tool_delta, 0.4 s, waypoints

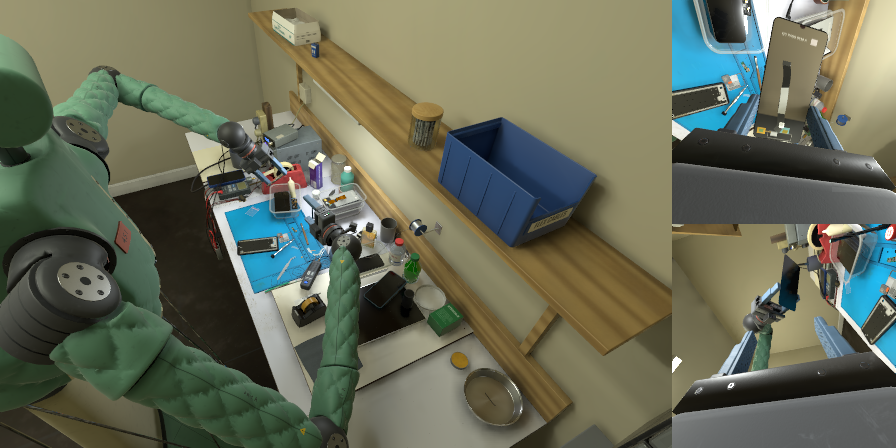R -85 798 891, -57 0 82, 0 100 0, 81. L -210 808 1074, 62 78 -5, 79 -62 0, 67. Camera 1043, 0 70 72, 100 -1 0

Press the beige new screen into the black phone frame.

R500501533500500500500 L461511485457473515490
